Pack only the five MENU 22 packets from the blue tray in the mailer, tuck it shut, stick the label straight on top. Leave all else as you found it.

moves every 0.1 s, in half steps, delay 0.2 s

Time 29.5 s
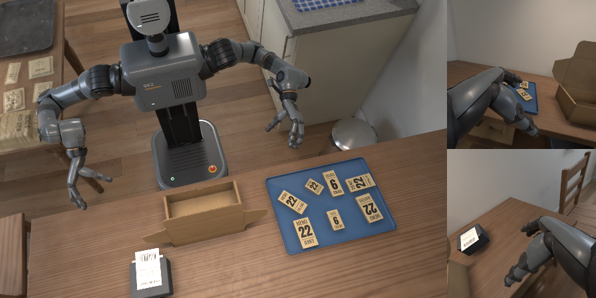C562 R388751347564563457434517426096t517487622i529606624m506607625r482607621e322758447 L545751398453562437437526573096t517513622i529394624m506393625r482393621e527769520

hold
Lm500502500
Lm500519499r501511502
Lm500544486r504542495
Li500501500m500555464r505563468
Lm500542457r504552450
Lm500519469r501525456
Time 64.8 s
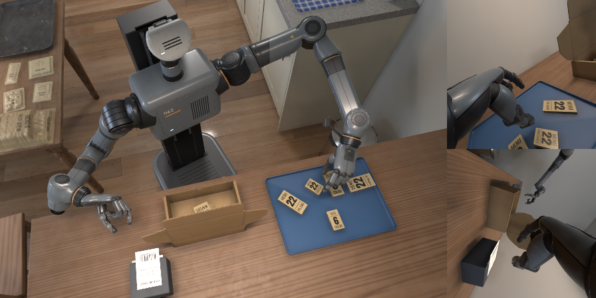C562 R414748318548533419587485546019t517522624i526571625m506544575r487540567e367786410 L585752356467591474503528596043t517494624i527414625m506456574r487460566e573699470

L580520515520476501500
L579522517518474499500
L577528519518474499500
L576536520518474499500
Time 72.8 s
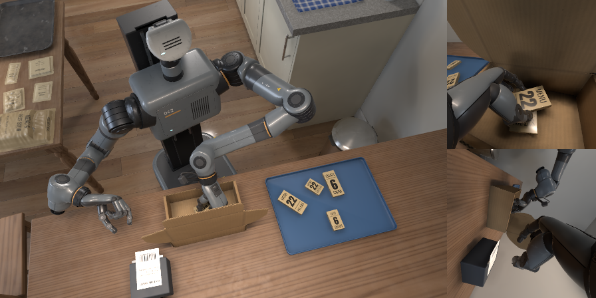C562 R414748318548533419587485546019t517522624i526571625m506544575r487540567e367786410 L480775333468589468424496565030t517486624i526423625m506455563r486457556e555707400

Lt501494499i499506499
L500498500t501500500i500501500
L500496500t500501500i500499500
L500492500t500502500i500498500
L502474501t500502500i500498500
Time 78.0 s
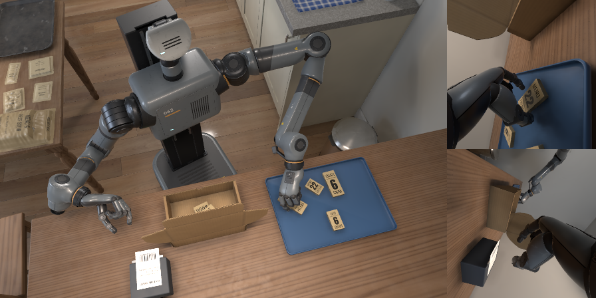C562 R414748318548533419587485546019t517522624i526571625m506544575r487540567e367785411 L557779347539587471549508587036t517490624i527418625m506456574r487460567e577709462

L499502502t500499500i500500499
L500502500i500503500
Lt500494500i499508500
Lt500489500i499510500
Lt500497500i500502500
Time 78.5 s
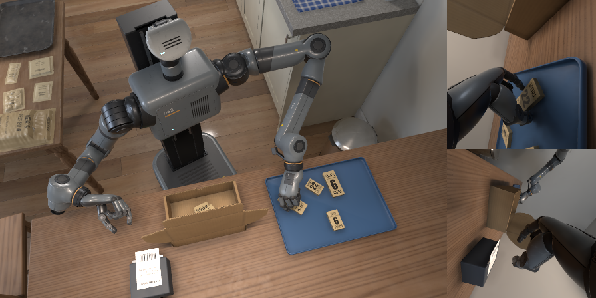C562 R414748318548533419587485546019t517522624i526571625m506544575r487540567e367785411 L557780347539587471549508587033t517489624i526421625m506456574r487460567e577709462

Lt501495499i500505499m500500499r500500499
Lt501492499i499509498m500500497r500500497
Lt501490499i499510498
Lt501490499i499511498m500500497r500500497
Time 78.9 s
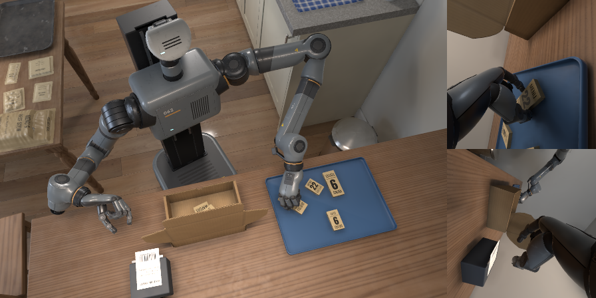C562 R414748318548533419587485546019t517522624i526571625m506544575r487540567e367785411 L557780347538587470549508587026t517483623i526426625m506456574r487460566e577709462

Lt501490499m500500497r500500497
Li499511498m500500497r500500497
Lm500500497r500500497
L500496500
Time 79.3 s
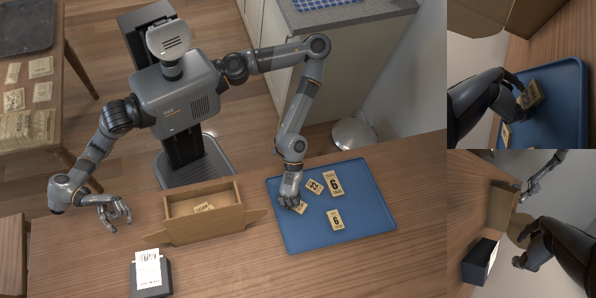C562 R414748318548533419587485546019t517522624i526571625m506544575r487540567e367785411 L557780347538587470549508587024t516482623i526427625m506456570r487460562e577709462

L500474500500502500500m500500497r500499497
L498450499500504503500
L488438498501512508500
L481438498503522515500t502491499i499509499m500499498r500499499
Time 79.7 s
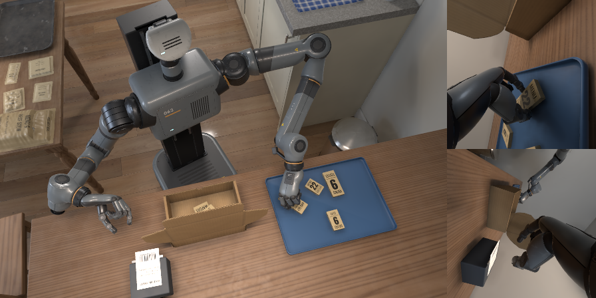C562 R414748318548533419587485546019t517522624i526571625m506544575r487540567e367785411 L557777347538588470550508586024t516482624i526427625m506456567r487459559e577706463

L471444495506526518500t502492499i500508499m500499498r500499499
L458450495509526518500t502491499i499509499r500499499
L441454496512528517500t502490499i499510498r500499499e493468477
L431454496513528518500i499511498e495472471
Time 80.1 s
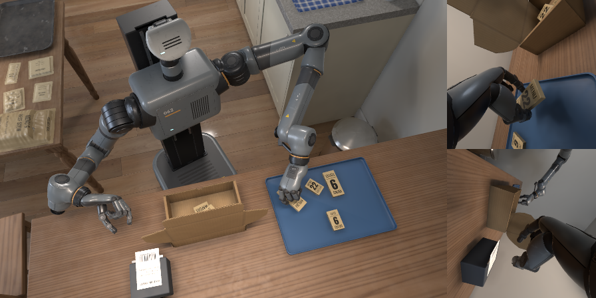C562 R414748318548533419587485546019t517522624i526571625m506544575r487540567e367785411 L552764346523592468562512578025t516482624i526427625m506455564r487458557e575699463

L422458499513526516500e498482465
L416460499512524514500e499486463
L409464499510522510500i499509498e497484459
L403466496508522506500t501491499i499508498
